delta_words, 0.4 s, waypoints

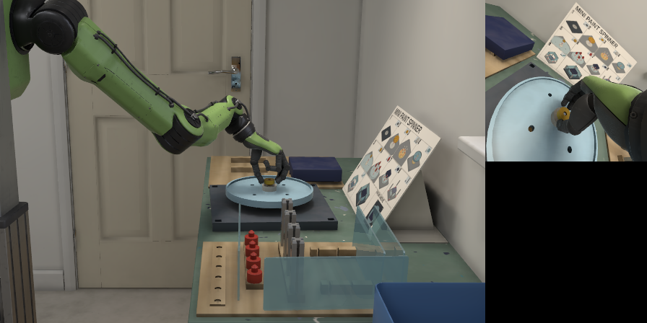R 79 533 1764, 7 100 -4, 100 -7 3, 30, tips 17 25 124, 24 70 125, 6 70 125, -10 40 66. Base. Camera 627, 0 27 96, 100 -1 0

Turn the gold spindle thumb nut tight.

R left 1 down 1 away 1 ccw 1 close 1t497500500i499500500m500499500r500500499 B500500500
